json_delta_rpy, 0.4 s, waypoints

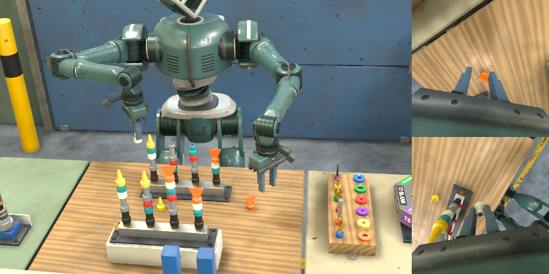R 441 -161 186, -1 -1 -100, -86 -51 1, 18. L 628 266 105, 0 0 -100, 67 -74 1, 36. Base. Camera 2140 229 1179, -86 -8 -51, -6 100 -6

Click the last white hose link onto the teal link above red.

{"right": {"position": {"x": 48.9, "y": 131.0, "z": 43.9}, "rotation": {"roll": -0.1, "pitch": -0.5, "yaw": 0.0}, "grip": 0.13}, "left": {"position": {"x": -0.1, "y": 0.2, "z": 0.1}, "rotation": {"roll": -0.1, "pitch": 0.1, "yaw": 0.0}}, "base": {"forward": 0.1, "left": 0.0, "turn_left": 0.0}}
